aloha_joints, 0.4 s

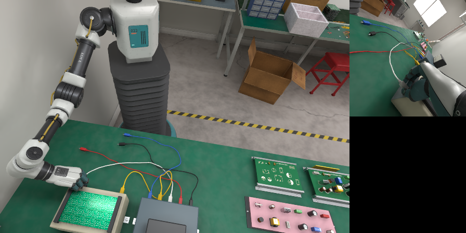R joints 44 28 55 67 -94 -95, 562 -352 74, 20 11 -97, 15 98 14, 10, tips 15 33 125, 23 59 126, 6 57 125, -10 40 66, -21 39 60. Torso joints 333. Base. Camera 893 -105 870, -58 23 -78, 28 96 8
[0.771, 0.495, 0.963, 1.168, -1.639, -1.651, 0.11, 0.015, 0.033, 0.125, 0.023, 0.059, 0.126, 0.006, 0.057, 0.125, -0.010, 0.040, 0.066, -0.021, 0.039, 0.060, 0.333, 0.000, 0.000, 0.000]

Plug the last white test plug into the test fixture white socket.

[0.735, 0.499, 1.028, 1.165, -1.621, -1.598, 0.00, 0.015, 0.043, 0.123, 0.021, 0.043, 0.120, 0.006, 0.052, 0.123, -0.010, 0.040, 0.066, -0.021, 0.039, 0.060, 0.332, 0.000, 0.000, 0.000]
